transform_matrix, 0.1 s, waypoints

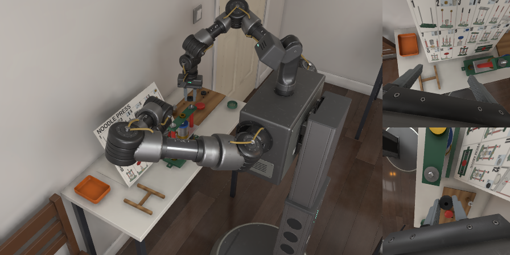R 529 -152 221, 1 0 -100, 91 42 1, 29. L 486 233 252, 45 -19 -87, -39 -92 0, 110. Base. Camera -260 1092 1322, 40 -64 -66, -85 -53 -1
right matrix: -0.425 0.905 0.007 0.529 0.905 0.425 -0.001 -0.152 -0.004 0.006 -1.000 0.221; gripper: 0.029
left matrix: 0.808 -0.385 0.447 0.486 -0.336 -0.923 -0.188 0.233 0.485 0.002 -0.875 0.252; gripper: 0.110
base: 0.000 0.000 0.000

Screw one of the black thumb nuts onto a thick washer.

right matrix: -0.553 0.833 -0.001 0.501 0.833 0.553 -0.002 -0.115 -0.001 -0.002 -1.000 0.256; gripper: 0.018
left matrix: 0.810 -0.384 0.444 0.486 -0.336 -0.923 -0.186 0.233 0.481 0.001 -0.877 0.252
base: 0.000 0.000 0.001
